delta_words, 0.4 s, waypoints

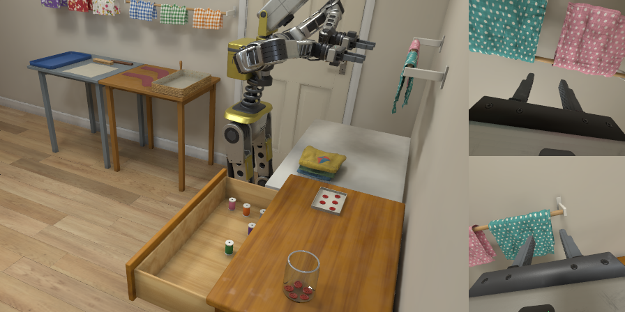R 505 348 1515, 90 5 -42, -42 -3 -91, 50. L 622 347 1762, 90 5 -43, 43 -3 90, 50. Base. Camera 1644, 2 46 89, 100 -5 0

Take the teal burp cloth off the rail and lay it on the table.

R right 22 up 23 near 9 tipnear 15 ccw 4 tipleft 17 open 2 L right 14 up 31 near 25 tipaway 24 cw 6 tipleft 3 open 2 B500500500
